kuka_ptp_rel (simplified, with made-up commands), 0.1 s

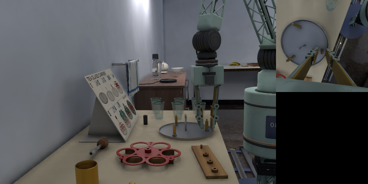R joints 43 31 134 1 15 -55, 423 -362 44, 0 0 -100, -19 98 0, 37. Torso joints 45. Camera 1535 -396 358, -96 -22 -16, -22 97 -4

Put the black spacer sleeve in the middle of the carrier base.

PTP_REL {A1 0.00, A2 -0.77, A3 -0.05, A4 -0.03, A5 0.77, A6 0.03}
